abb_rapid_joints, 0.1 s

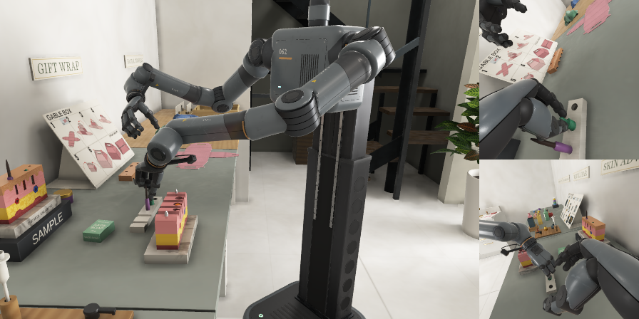R joints 5 47 14 101 98 -85 1, 502 -321 224, -28 66 -70, 92 39 0, 61, tips 17 8 124, 27 85 125, 6 85 125, -16 86 121. L joints 61 14 -71 65 88 -40 -48, 570 -164 53, 13 -13 -98, 7 99 -12, 0, tips 16 -37 124, 24 -57 125, 6 -44 74, -13 -40 66. Torso joints 771. Base. Camera 924 773 471, -57 -77 -30, -80 59 1
T_ROB_R: MoveAbsJ [5.5,46.8,14.3,100.7,98.0,-85.1,1.4], vmax, fine, tool0;
T_ROB_R: g_MoveTo 60.8;
T_ROB_R: Set_thumb [16.7,7.8,123.8];
T_ROB_R: Set_index [27.0,84.9,124.8];
T_ROB_R: Set_middle [5.6,85.3,124.5];
T_ROB_R: Set_ring [-16.1,85.7,121.0];
T_ROB_L: MoveAbsJ [60.9,13.6,-71.2,65.3,88.3,-39.9,-47.9], vmax, fine, tool0;
T_ROB_L: g_MoveTo 0.0;
T_ROB_L: Set_thumb [16.4,-37.3,123.9];
T_ROB_L: Set_index [24.4,-57.4,124.8];
T_ROB_L: Set_middle [5.6,-43.5,74.3];
T_ROB_L: Set_ring [-13.1,-40.1,66.2];
Set_torso [771.4];
Set_base [0.0,0.0,0.0];

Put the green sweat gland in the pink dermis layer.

T_ROB_R: MoveAbsJ [5.4,46.8,14.3,100.8,98.0,-85.1,1.4], vmax, fine, tool0;
T_ROB_R: g_MoveTo 60.7;
T_ROB_R: Set_thumb [16.6,8.1,123.8];
T_ROB_R: Set_index [27.4,85.1,124.8];
T_ROB_R: Set_middle [5.6,86.0,124.5];
T_ROB_R: Set_ring [-16.4,86.0,121.0];
T_ROB_L: MoveAbsJ [61.0,13.7,-71.2,65.5,88.2,-39.9,-47.7], vmax, fine, tool0;
T_ROB_L: Set_thumb [17.4,-43.3,121.9];
T_ROB_L: Set_index [24.4,-52.4,122.8];
T_ROB_L: Set_middle [5.6,-43.5,71.6];
T_ROB_L: Set_ring [-13.1,-40.1,63.4];
